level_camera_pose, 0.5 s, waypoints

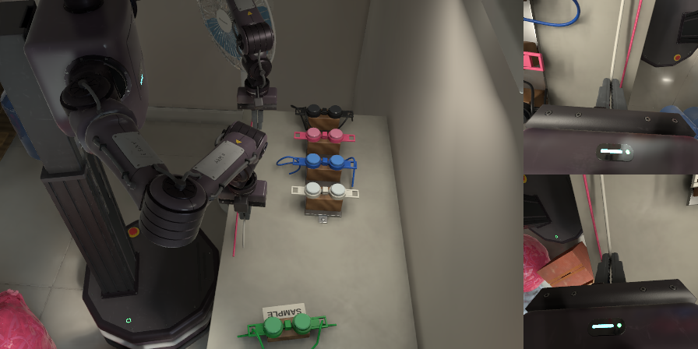R -48 979 712, 1 100 6, 99 -1 -11, 3. L -18 979 1040, 0 100 -6, -100 0 4, 3. Base. Camera 1057, 0 76 65, 100 1 0
R488745428501600506599499489003 L496745510500600494400500504003 B500500500

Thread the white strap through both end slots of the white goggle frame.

R495717432504597525599500485000 L498717504502597475400500491000
